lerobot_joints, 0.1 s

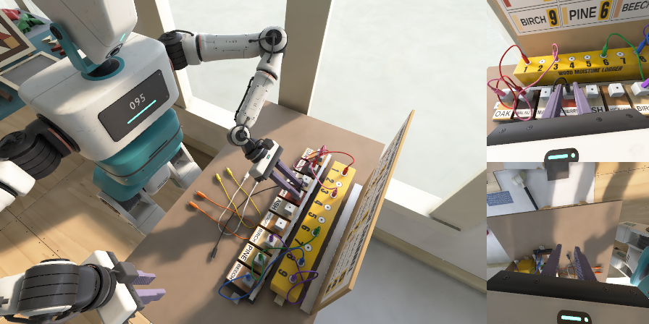R joints 92 76 -82 116 104 -87 -34, 400 -297 170, 7 25 -97, -96 26 0, 33. L joints 94 35 -123 119 21 -75 -66, 553 159 71, 79 6 -60, 8 -100 0, 27. Torso joints 341. Base. Camera 655 -271 788, -35 49 -80, 84 53 -4
{"right_j1.pos": 92.4, "right_j2.pos": 76.1, "right_j3.pos": -82.1, "right_j4.pos": 115.7, "right_j5.pos": 103.8, "right_j6.pos": -86.5, "right_j7.pos": -34.2, "right_grip.pos": 25, "left_j1.pos": 94.3, "left_j2.pos": 34.6, "left_j3.pos": -123.2, "left_j4.pos": 119.4, "left_j5.pos": 21.4, "left_j6.pos": -74.5, "left_j7.pos": -65.8, "left_grip.pos": 21, "t1.pos": 340.6, "forward.pos": 0.0, "left.pos": 0.0, "turn_left.pos": 0.0}

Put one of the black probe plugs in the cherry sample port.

{"right_j1.pos": 91.9, "right_j2.pos": 75.4, "right_j3.pos": -82.0, "right_j4.pos": 116.7, "right_j5.pos": 103.5, "right_j6.pos": -85.3, "right_j7.pos": -33.1, "right_grip.pos": 25, "left_j1.pos": 95.1, "left_j2.pos": 35.1, "left_j3.pos": -122.8, "left_j4.pos": 121.4, "left_j5.pos": 22.0, "left_j6.pos": -75.9, "left_j7.pos": -65.8, "left_grip.pos": 21, "t1.pos": 340.7, "forward.pos": 0.0, "left.pos": 0.0, "turn_left.pos": 0.0}
